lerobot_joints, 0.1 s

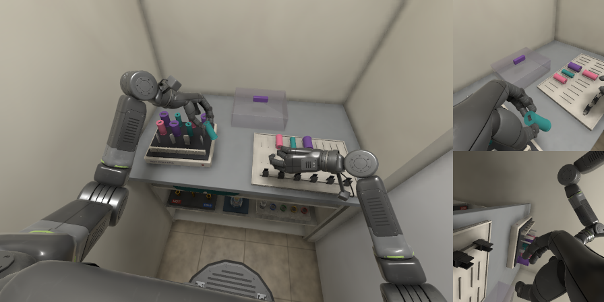R joints 16 25 -13 105 79 -69 -119, 471 -107 139, 74 40 -54, -48 88 0, 37, tips 15 21 124, 24 73 126, 6 73 125, -10 41 65, -21 39 59. L joints 35 22 -8 99 57 -91 14, 503 152 221, -16 -46 -87, -94 35 -1, 17, tips 15 -32 124, 24 -63 125, 6 -64 125, -10 -43 56, -22 -42 51. Torso joints 397. Base. Head 9 51. Camera 66 12 643, 62 10 -78, 16 -99 0
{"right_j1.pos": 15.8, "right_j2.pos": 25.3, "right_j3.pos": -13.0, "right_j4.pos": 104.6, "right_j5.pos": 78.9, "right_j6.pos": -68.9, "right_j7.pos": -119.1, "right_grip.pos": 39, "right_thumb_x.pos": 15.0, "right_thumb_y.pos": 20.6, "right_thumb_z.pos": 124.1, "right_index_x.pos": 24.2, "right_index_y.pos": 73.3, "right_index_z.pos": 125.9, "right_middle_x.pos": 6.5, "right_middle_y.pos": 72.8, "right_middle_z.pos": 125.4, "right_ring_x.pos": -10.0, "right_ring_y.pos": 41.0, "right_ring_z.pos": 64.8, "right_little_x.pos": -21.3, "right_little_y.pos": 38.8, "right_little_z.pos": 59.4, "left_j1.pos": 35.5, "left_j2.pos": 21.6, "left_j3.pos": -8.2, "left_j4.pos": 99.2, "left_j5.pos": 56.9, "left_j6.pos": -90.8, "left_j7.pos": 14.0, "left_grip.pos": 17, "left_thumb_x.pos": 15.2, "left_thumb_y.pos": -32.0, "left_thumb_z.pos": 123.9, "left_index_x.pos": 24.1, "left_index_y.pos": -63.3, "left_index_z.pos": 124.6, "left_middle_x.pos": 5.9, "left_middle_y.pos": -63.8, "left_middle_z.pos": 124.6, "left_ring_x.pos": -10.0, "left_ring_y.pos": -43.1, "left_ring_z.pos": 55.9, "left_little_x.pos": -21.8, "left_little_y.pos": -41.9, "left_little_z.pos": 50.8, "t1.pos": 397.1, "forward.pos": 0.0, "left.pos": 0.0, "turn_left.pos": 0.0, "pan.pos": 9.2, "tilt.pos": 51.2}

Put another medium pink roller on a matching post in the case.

{"right_j1.pos": 17.7, "right_j2.pos": 27.5, "right_j3.pos": -11.2, "right_j4.pos": 101.2, "right_j5.pos": 76.3, "right_j6.pos": -69.8, "right_j7.pos": -110.7, "right_grip.pos": 39, "right_thumb_x.pos": 14.7, "right_thumb_y.pos": 20.0, "right_thumb_z.pos": 124.1, "right_index_x.pos": 24.2, "right_index_y.pos": 73.9, "right_index_z.pos": 125.9, "right_middle_x.pos": 6.4, "right_middle_y.pos": 72.4, "right_middle_z.pos": 125.3, "right_ring_x.pos": -10.0, "right_ring_y.pos": 40.0, "right_ring_z.pos": 65.8, "right_little_x.pos": -20.9, "right_little_y.pos": 38.8, "right_little_z.pos": 59.4, "left_j1.pos": 36.9, "left_j2.pos": 23.4, "left_j3.pos": -11.5, "left_j4.pos": 101.0, "left_j5.pos": 48.5, "left_j6.pos": -91.7, "left_j7.pos": 18.5, "left_grip.pos": 2, "left_thumb_x.pos": 17.3, "left_thumb_y.pos": -54.4, "left_thumb_z.pos": 115.1, "left_index_x.pos": 22.2, "left_index_y.pos": -52.3, "left_index_z.pos": 120.9, "left_middle_x.pos": 5.3, "left_middle_y.pos": -53.7, "left_middle_z.pos": 119.8, "left_ring_x.pos": -10.3, "left_ring_y.pos": -42.5, "left_ring_z.pos": 56.2, "left_little_x.pos": -21.3, "left_little_y.pos": -41.5, "left_little_z.pos": 51.6, "t1.pos": 397.0, "forward.pos": 0.0, "left.pos": 0.0, "turn_left.pos": 0.0, "pan.pos": 9.1, "tilt.pos": 51.2}
